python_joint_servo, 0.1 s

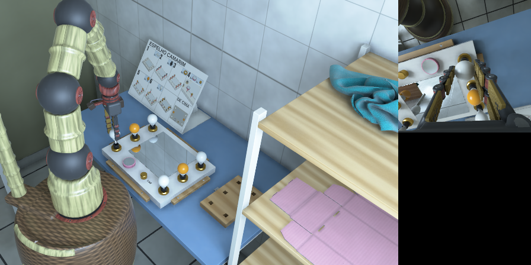R joints -18 6 39 108 0 27 55, 452 135 129, 1 0 -100, 61 79 1, 42. Torso joints 294. Base. Camera -645 -665 1307, 70 27 -66, 40 -92 5
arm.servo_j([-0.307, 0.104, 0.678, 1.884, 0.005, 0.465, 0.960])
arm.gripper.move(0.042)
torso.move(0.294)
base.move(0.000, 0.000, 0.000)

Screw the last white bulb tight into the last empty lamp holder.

arm.servo_j([-0.308, 0.110, 0.682, 1.881, 0.005, 0.458, 0.961])
arm.gripper.move(0.039)
